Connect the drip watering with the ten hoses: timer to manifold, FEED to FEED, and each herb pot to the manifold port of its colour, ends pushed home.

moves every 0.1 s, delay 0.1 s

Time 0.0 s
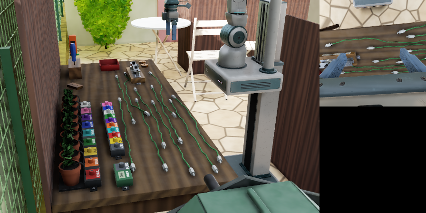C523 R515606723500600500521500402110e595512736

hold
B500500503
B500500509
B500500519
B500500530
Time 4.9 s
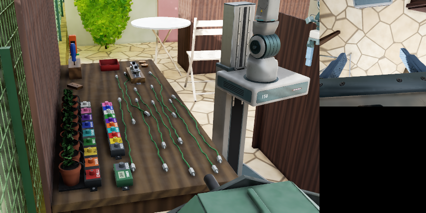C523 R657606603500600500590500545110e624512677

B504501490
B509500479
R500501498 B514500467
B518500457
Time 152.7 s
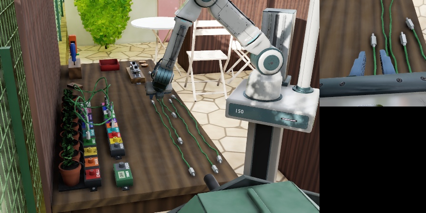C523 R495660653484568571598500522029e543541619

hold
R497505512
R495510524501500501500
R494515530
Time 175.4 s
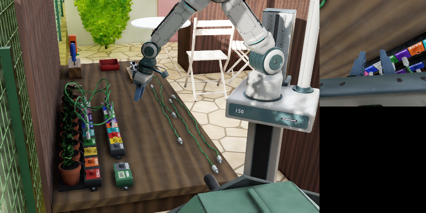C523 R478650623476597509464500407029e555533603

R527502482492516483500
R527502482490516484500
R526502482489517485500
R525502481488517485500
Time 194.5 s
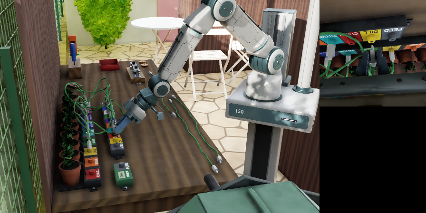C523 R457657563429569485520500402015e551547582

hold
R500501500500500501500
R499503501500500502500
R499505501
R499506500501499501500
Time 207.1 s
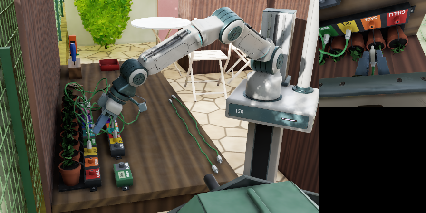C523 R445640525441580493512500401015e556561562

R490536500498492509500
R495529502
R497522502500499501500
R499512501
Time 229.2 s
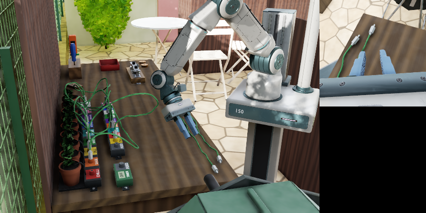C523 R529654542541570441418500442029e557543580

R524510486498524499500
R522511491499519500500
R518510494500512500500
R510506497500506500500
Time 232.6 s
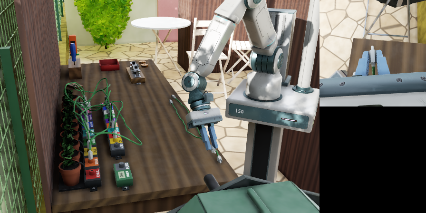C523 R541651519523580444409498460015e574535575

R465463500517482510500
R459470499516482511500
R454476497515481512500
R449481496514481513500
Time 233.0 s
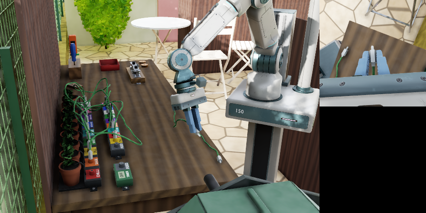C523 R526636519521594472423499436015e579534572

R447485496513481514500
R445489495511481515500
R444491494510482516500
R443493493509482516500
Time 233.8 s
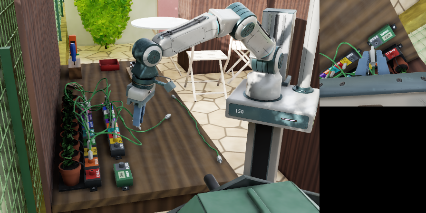C523 R479627515481598506469500405015e565557558

R444509488502481519500
R449519487501481519500
R455529488500481520500
R464537489499481520500
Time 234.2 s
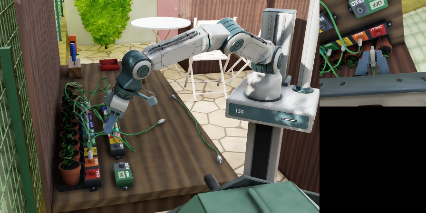C523 R456633510455589502496500400015e557568556

R474540491498482518500
R484539493497486514500
R490536496497490510500
R495528498498495506500
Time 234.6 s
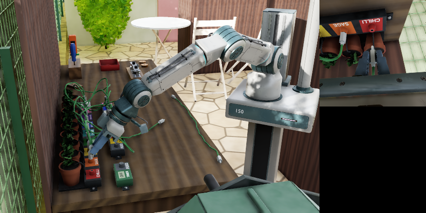C523 R445649507436576488519500402015e556574554

R499521500
R501511500
R500504500
hold
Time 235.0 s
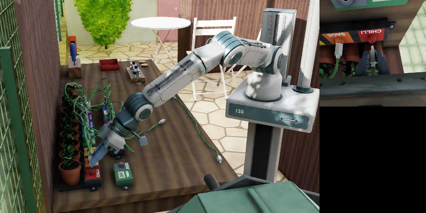C523 R444656507434574485522500403015e555578553

hold
hold
hold
R501501500
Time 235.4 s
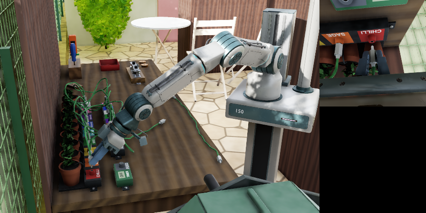C523 R444656507434574485522500402015e555579553

R501503500501500501500
R501505500
R500506500
R500506501500501500500
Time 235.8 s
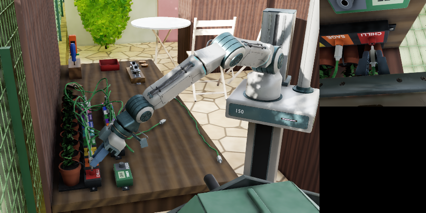C523 R445658506434573486522501402015e555579552

R500505501
R500505500
R500506500
R500508500
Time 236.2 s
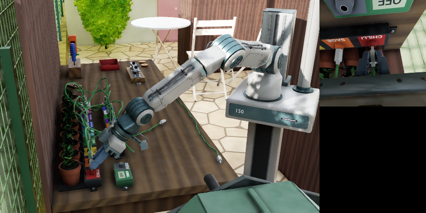C523 R445660507433573486521501402015e555581552

R500510500
R500512500
R500513501
R500514501
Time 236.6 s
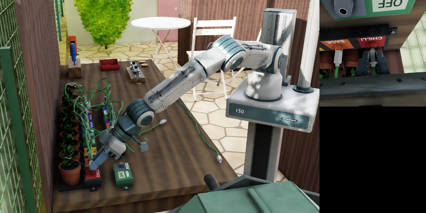C523 R444661507432572486521501402015e556582551

R500516501
R500518500
R500521500
R500523500
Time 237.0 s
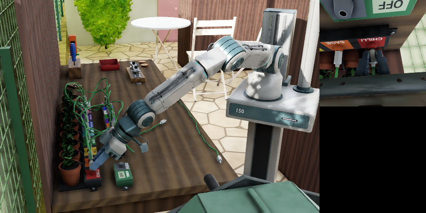C523 R445661507431571485521500402015e556583551

R500525501
R500527501
R500529501
R500531500
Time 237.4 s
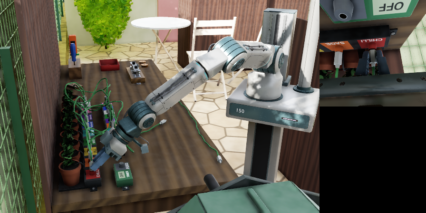C523 R445661507430570485522500402015e556583550

R497503498500500499500
hold
hold
hold
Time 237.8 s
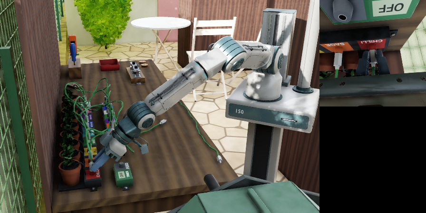C523 R445662507431571485521500402015e556582550

hold
hold
R498499498
R498497498
hold
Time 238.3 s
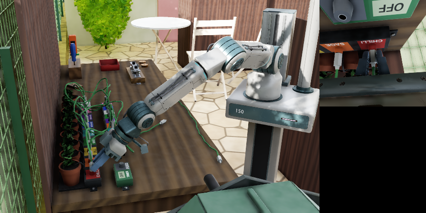C523 R445662507431571485521500402015e556583550

hold
R500500500500500500500
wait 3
R500500500500500500514
hold
hold
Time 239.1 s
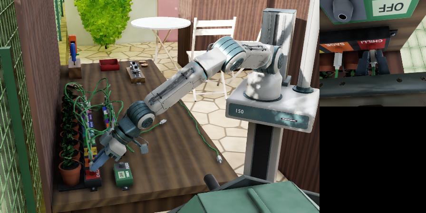C523 R445662507432572485521500402015e556582551

hold
R503496501500500501500
R509486501
R518476502
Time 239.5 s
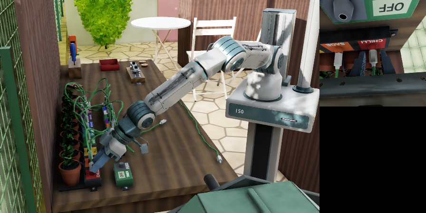C523 R445662507431571485521501402029e557582550

R528468506500499500500
R535464508501498497500
R539462508502495490500
R540466513504492484500
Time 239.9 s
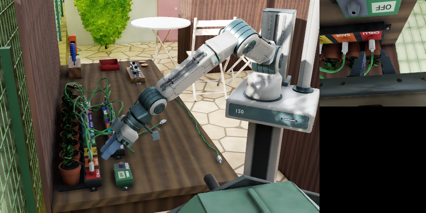C523 R456649509432572484523500403029e566566551

R539471523506490481500
R536479533508489479500
R530491544509488478500
R523501553510488478500
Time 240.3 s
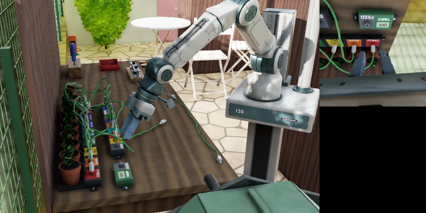C523 R472637518455588483536500407029e566545568

R518508557511489478500
R515511557511489478500
R513513558512488479500
R512514559513488480500
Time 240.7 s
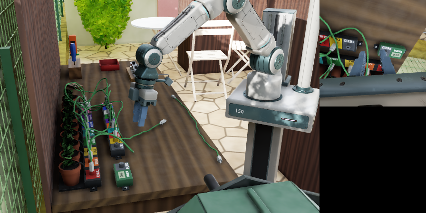C523 R481639540486599492551500414029e559540581

R512515558514488481500
R511516558515488481500
R510516558516489482500
R510517558516489483500
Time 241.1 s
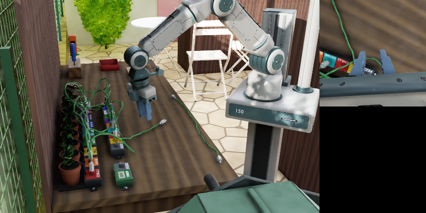C523 R487645565514598512566500425029e550545586

R510518555517488484500
R509519552518488485500
R509518545518489486500
R508517536516490488500
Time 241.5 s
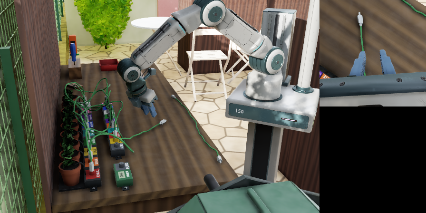C523 R491653589532586539577499437029e543553586

R507516526512493492500
R505513516508495495500
R503507508
hold
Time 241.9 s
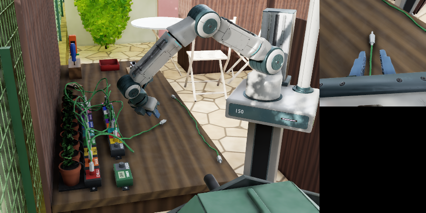C523 R494659601538573557584499445029e539561582

hold
hold
R506505509501502501500
R513510519502504501500
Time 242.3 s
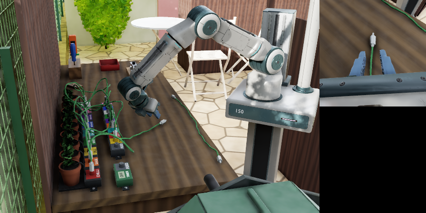C523 R495660601538572558584499446029e539562582

R516514524502507501500
R516517523501507500500
R513519519501505499500
R509519514500503500500
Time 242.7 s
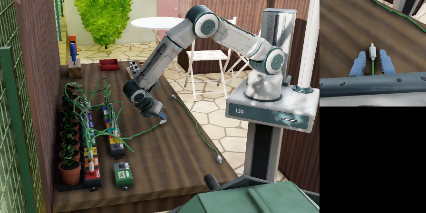C523 R502667611543571556579501439029e538562584

R505516508500501500500
R503512504
R501506501
hold
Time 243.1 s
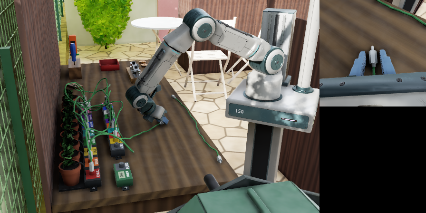C523 R504673614544571556578501437029e536565585

hold
R500500499500500500471
hold
R500500500
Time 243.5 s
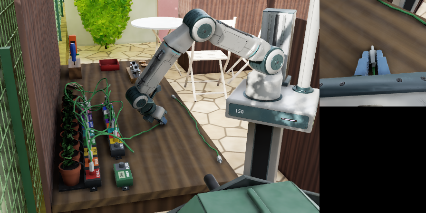C523 R504673614544571556578501437015e535565585

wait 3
R500489500499500501500
R499477499497501502500
R498469496493504505500
R497467493489507509500
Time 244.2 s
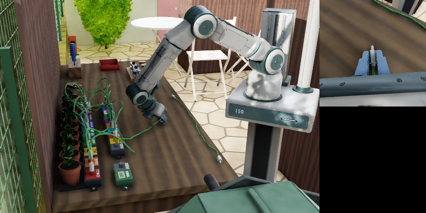C523 R503668614543572554578501437015e537561586

R495466490486509512500
R493466488484510515500
R489468483484510516500
R486470479484510517500
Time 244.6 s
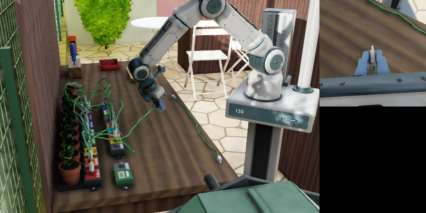C523 R501654610534588534569501428015e546544595

R482476473485510517500
R478482470486510518500
R475489467486510519500
R474494466487510519500
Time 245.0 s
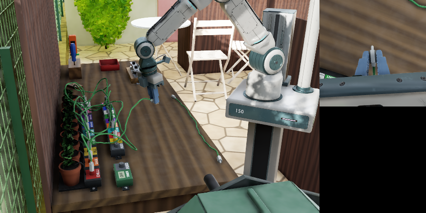C523 R494644599513599510558501418015e556533602

R472497467488510520500
R471499467488509521500
R469500470489509521500
R466500474490510521500
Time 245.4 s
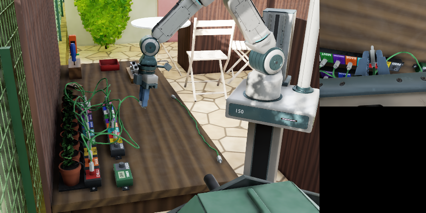C523 R481642585483598492545500411015e560530602

R462502479491510522500
R461503483491510522500
R463509489492510522500
R467517493494509521500
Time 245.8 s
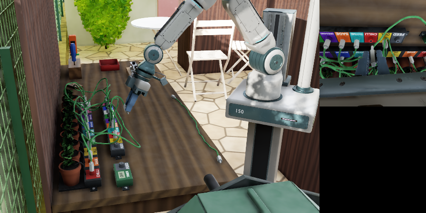C523 R466642576452586484531500405015e557532601

R477525496496507517500
R487528498497505511500
R495526499498502506500
R499520500
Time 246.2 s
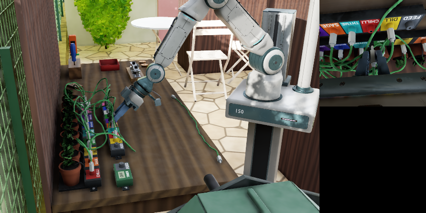C523 R455651574431571485521500402015e548541600

R500512500
hold
hold
hold
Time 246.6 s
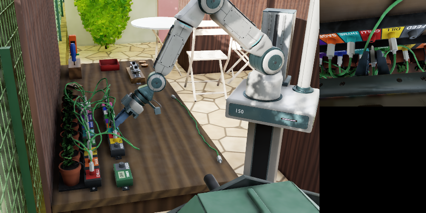C523 R455657574429569485520500402015e544544600

hold
R500502501501500500500
R500504501
R500505500
R500506500
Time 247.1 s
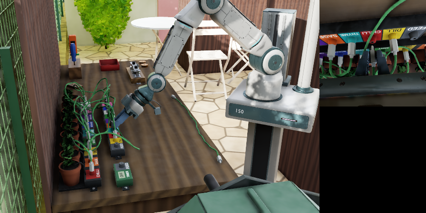C523 R455658574429569486520501402015e544545600

R500506500
R500506500
R500506500
R500506500
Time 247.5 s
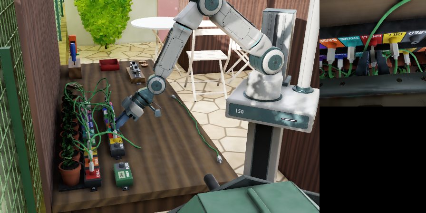C523 R455660574429569486520501402015e542546600

R500508500
R500510500e494506503
R500512501
R499513501
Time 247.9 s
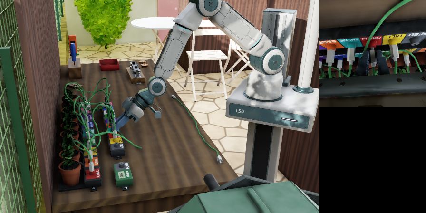C523 R455661574428568486520501402015e541547600

R499514501
R499516501
R499519500
R499521500
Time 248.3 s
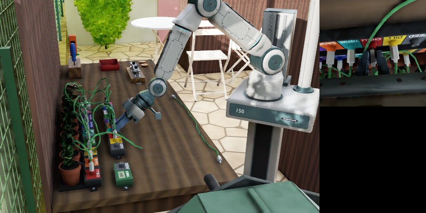C523 R455661574427567485521501402015e540548601

R499523500
R497503499500500500500
hold
hold
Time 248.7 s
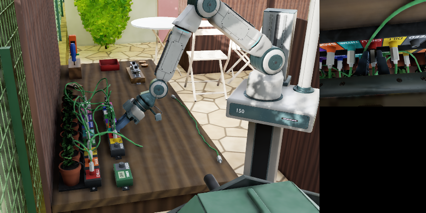C523 R455662574426566485521501402015e540548601

hold
hold
hold
R497501499500500500500
